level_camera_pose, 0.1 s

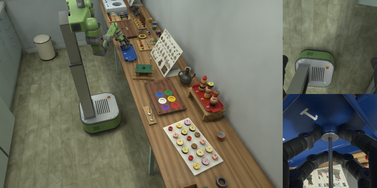R -148 1258 1967, 52 82 -24, 42 0 91, 21, tips 18 -18 146, 18 19 146, -18 6 143, -18 -6 143. L -631 1208 2402, 0 100 0, 92 0 38, 126, tips 18 74 147, 18 -74 147, -18 -74 147, -18 74 147. Base. Camera 2141, 0 71 70, 100 0 0
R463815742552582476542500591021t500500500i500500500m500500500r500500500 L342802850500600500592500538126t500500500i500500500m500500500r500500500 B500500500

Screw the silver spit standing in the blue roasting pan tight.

R463815742552582476542500591022t500499499i500501499m500500499r500500499
